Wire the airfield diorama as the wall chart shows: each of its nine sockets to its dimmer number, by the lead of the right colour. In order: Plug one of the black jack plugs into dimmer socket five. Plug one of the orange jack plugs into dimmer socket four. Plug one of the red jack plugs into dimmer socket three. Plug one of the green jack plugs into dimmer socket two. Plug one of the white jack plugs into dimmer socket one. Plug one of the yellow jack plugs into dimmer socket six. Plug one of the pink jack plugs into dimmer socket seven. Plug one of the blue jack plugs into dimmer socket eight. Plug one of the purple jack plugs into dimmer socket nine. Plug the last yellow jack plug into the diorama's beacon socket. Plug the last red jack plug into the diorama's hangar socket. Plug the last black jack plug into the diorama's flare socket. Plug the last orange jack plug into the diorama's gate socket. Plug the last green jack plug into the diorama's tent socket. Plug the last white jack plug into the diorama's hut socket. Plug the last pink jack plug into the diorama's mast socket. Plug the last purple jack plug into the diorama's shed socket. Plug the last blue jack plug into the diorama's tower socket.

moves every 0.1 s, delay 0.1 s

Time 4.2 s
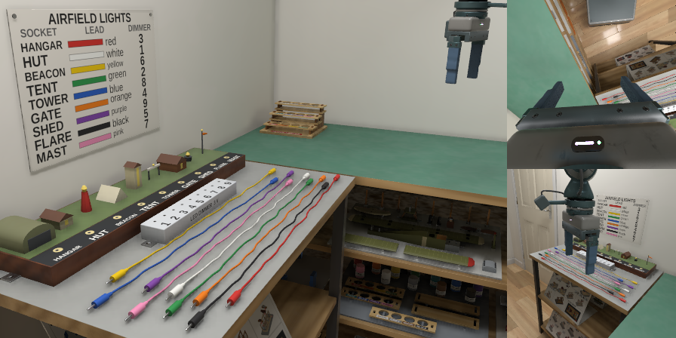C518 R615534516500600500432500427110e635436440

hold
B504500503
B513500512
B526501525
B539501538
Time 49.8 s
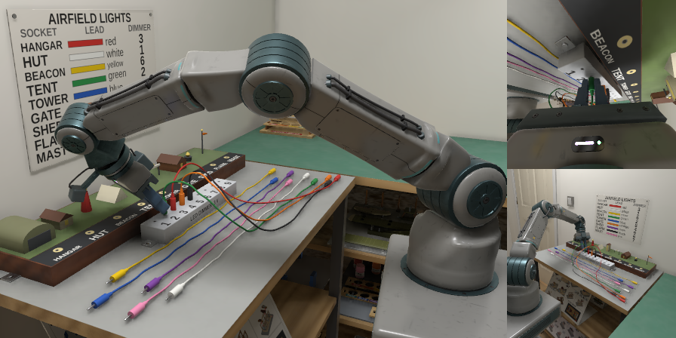C518 R456592473548578540436500577010e509521426

R500512501
R501511501
R499501501500500500500
R500501501
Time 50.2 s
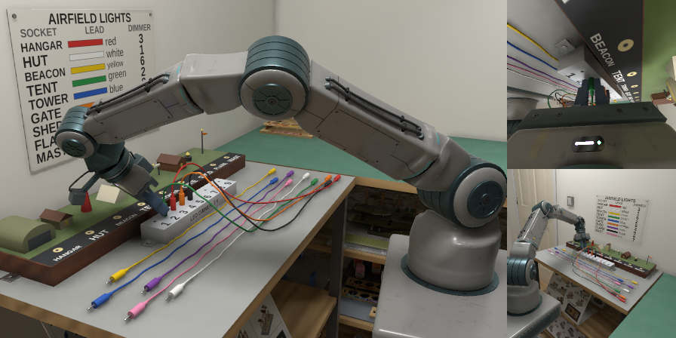C518 R456593473548578541436500577011e508522426

hold
hold
hold
hold
R500501501500500501510
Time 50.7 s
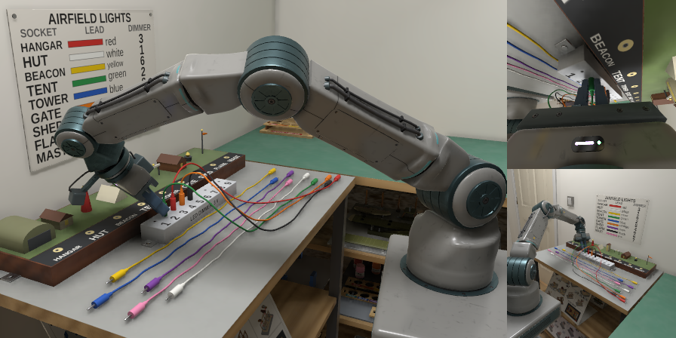C518 R456593473548578540436500577010e508521426

hold
R501500501
hold
R500499500
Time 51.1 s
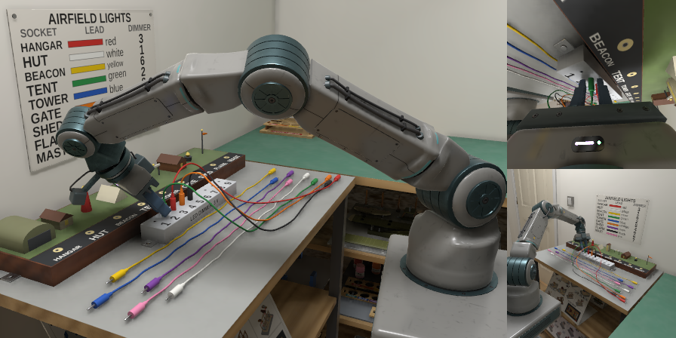C518 R456593474547578540436500577020e509521426

R496489497
R492474493
R491465489495499505500
R492465486489496512500
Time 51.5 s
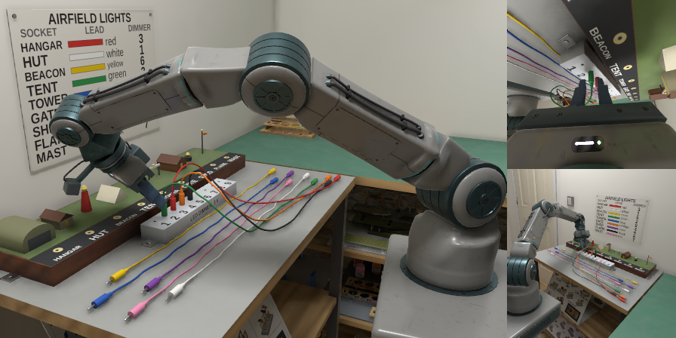C518 R454586472547579540436499577020e509520426

R498469481485494516500
R504476476483493518500
R509486472482493518500
R514493471481493518500
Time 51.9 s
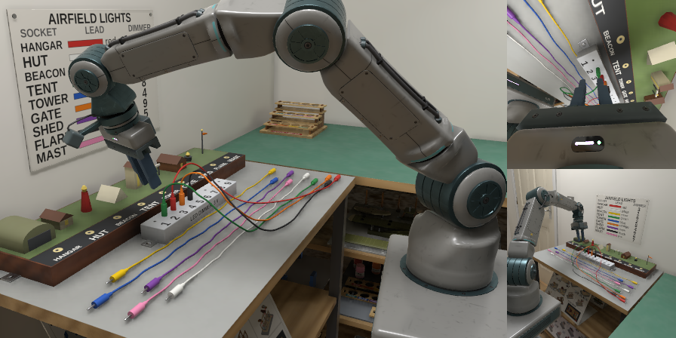C518 R454575463523594524429500571020e521504428

R517499469481493518500
R518502469481493517500
R518504469480493516500
R516506470479493516500
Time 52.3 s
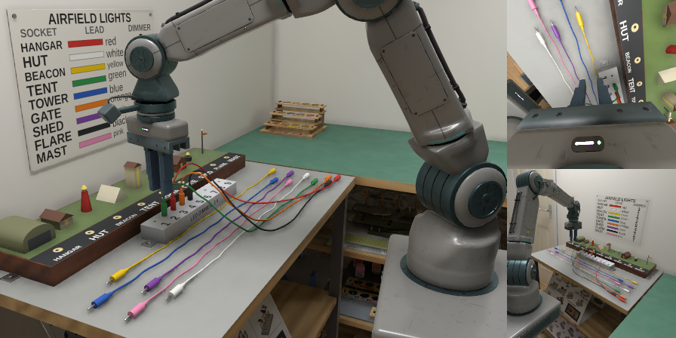C518 R461575450498600498422500563020e541488432

R516508472478493515500
R517511472478492514500
R516515474478492514500
R515518476478493514500
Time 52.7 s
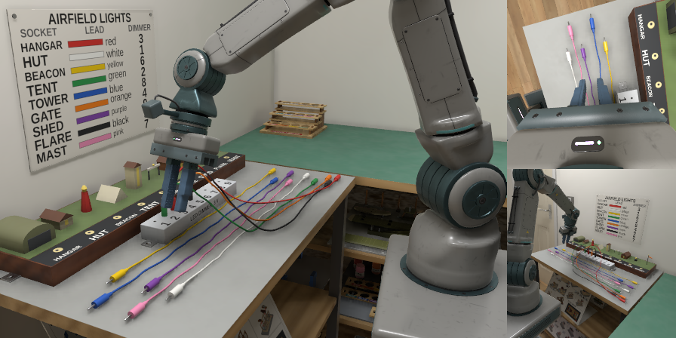C518 R468579438479592466416500554020e553481440

R513521479477493513500
R511524481477493512500
R509525484479494510500
R508524486484495508500
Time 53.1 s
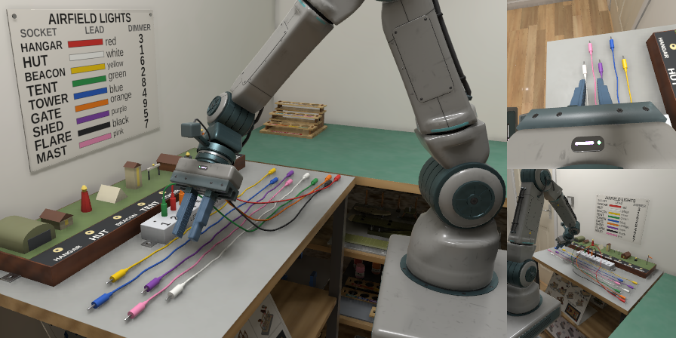C518 R473588429468571437411500545020e551482447

R506517491490497505500
hold
R501501499
hold
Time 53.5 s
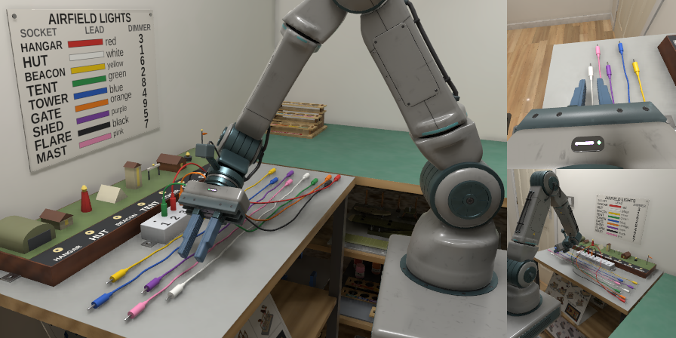C518 R475594426467561428409500542020e543486451

hold
hold
R496503489
R491507479
R490511475
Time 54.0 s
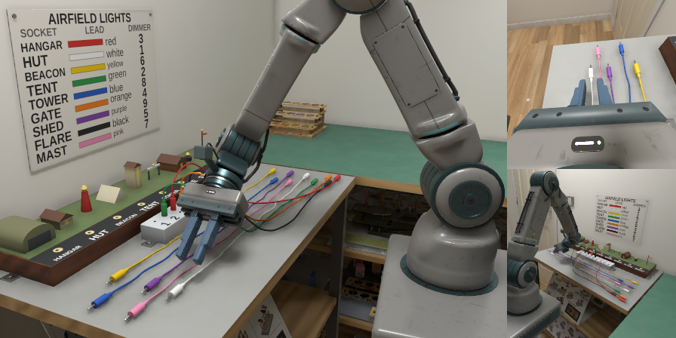C518 R474595423467561428409500542020e542487450

R491513480
R494514486
R496514492
R499510496
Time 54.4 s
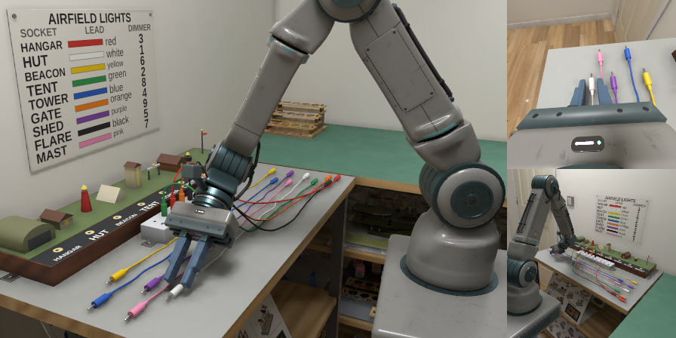C518 R471600415467561428409500542020e537490448

R500505499
R500502500
hold
hold
R500501500501500500480
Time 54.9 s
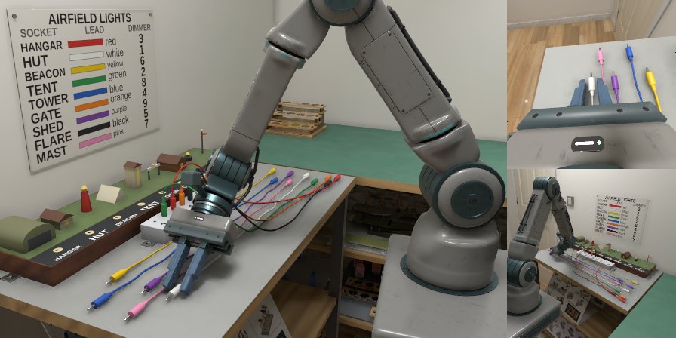C518 R470602415467561428409500542020e534491448

hold
hold
hold
R500494503501501499500
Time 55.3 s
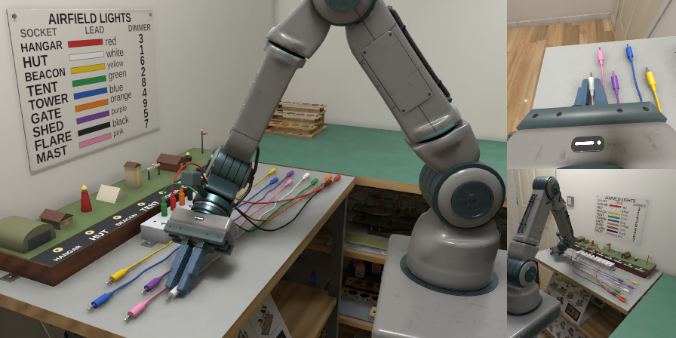C518 R470602415467561428409499542010e535491448

R500480509504502498500
R498468515510503495500
R494464520516504491500
R487468524520506489500
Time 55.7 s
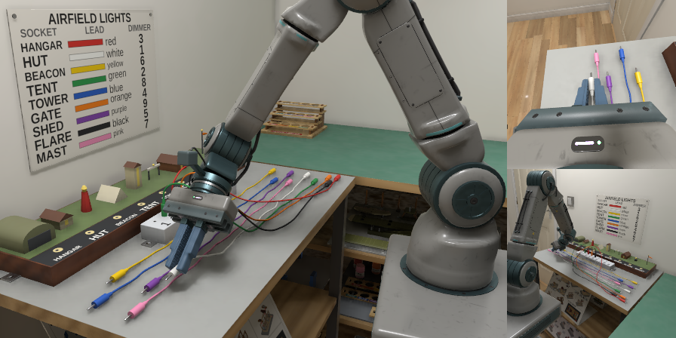C518 R470593419468570436410500545010e542486446

R481474527522507489500
R476478528522507488500e500500480
R474481527522507487500
R474483527521507486500
